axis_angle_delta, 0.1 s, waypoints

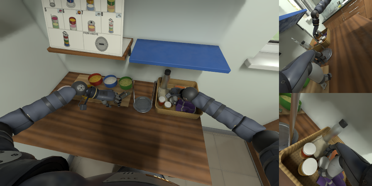R 586 -156 70, 0 0 -100, 98 21 0, 56, tips 15 11 124, 23 82 125, 7 82 125, -10 41 65, -22 39 59. L 458 218 113, 6 -17 -98, -29 94 -18, 40, tips 15 -20 125, 21 -75 125, 4 -75 125, -13 -75 122, -28 -77 109. Base. Head 8 52. Camera 125 11 698, 61 9 -79, 14 -99 0

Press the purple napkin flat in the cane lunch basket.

right position: -0.1 0.0 2.4; rotation: -0.34 0.94 -0.06 0.3; gripper: 6.0; thumb: 0.0 -0.2 0.0; index: 0.0 0.2 0.0; middle: 0.0 0.2 0.0; ring: 0.0 -0.1 0.1; little: 0.0 0.0 0.1
left position: 0.0 0.0 0.0; gripper: 3.9; thumb: 0.0 0.0 0.0; index: 0.0 0.0 0.0; middle: 0.0 0.0 0.0; ring: 0.0 0.0 0.0; little: 0.0 0.0 0.0
base: 0.0 0.0 0.0
head: 0.1 0.0
